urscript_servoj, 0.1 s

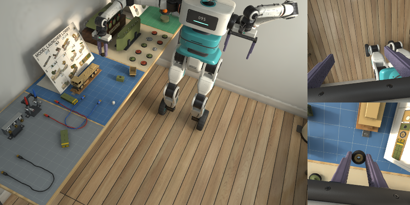R joints 73 79 -80 74 -90 83 -6, 420 -581 880, -1 2 -100, 1 -100 -2, 35. L joints -12 130 40 111 135 -95 42, 339 281 1184, 0 0 -100, 0 -100 0, 128. Torso joints 377. Base. Camera 1807 325 2191, -64 -22 -74, -41 91 9
servoj([1.2685, 1.3747, -1.4007, 1.2932, -1.5722, 1.4425, -0.0985]) # right
rq_move(186) # right
servoj([-0.2038, 2.2727, 0.7053, 1.9382, 2.3610, -1.6513, 0.7310]) # left
rq_move(0) # left
set_torso([0.377])
set_base([0.000, 0.000, 0.0000])

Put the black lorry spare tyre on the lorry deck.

servoj([1.2852, 1.3237, -1.3898, 1.1963, -1.5904, 1.4617, -0.1314]) # right
rq_move(205) # right
